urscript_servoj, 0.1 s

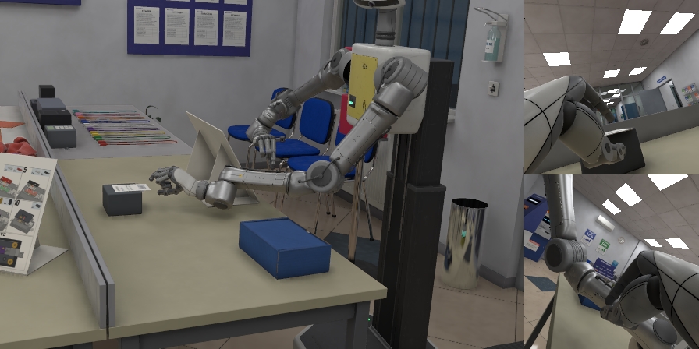R joints 23 58 -50 132 111 -21 -53, 408 -42 156, 1 70 -72, 15 71 69, 0, tips 17 40 134, 17 60 136, 7 47 80, -10 44 71. L joints 33 -1 -32 60 66 20 -32, 795 -73 81, 75 -50 -43, -52 -6 -85, 23, tips 14 -24 134, 16 -78 135, 7 -47 81, -11 -43 72. Torso joints 793. Base. Camera 1007 2020 667, -26 -93 -25, -97 25 5
servoj([0.3964, 1.0153, -0.8654, 2.2963, 1.9349, -0.3664, -0.9260]) # right
rq_move(255) # right
set_thumb([0.017, 0.040, 0.134]) # right
set_index([0.017, 0.060, 0.136]) # right
set_middle([0.007, 0.047, 0.080]) # right
set_ring([-0.010, 0.044, 0.071]) # right
servoj([0.5714, -0.0214, -0.5546, 1.0531, 1.1559, 0.3512, -0.5510]) # left
rq_move(200) # left
set_thumb([0.014, -0.024, 0.134]) # left
set_index([0.016, -0.078, 0.135]) # left
set_middle([0.007, -0.047, 0.081]) # left
set_ring([-0.011, -0.043, 0.072]) # left
set_torso([0.793])
set_base([0.000, 0.000, 0.0000])

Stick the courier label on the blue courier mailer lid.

rq_move(254) # right
set_index([0.017, 0.061, 0.136]) # right
set_ring([-0.011, 0.044, 0.072]) # right
servoj([0.6475, -0.0083, -0.6114, 0.9423, 1.1536, 0.4110, -0.4565]) # left
rq_move(210) # left
set_thumb([0.015, -0.026, 0.134]) # left
set_index([0.016, -0.074, 0.135]) # left
set_ring([-0.011, -0.044, 0.071]) # left
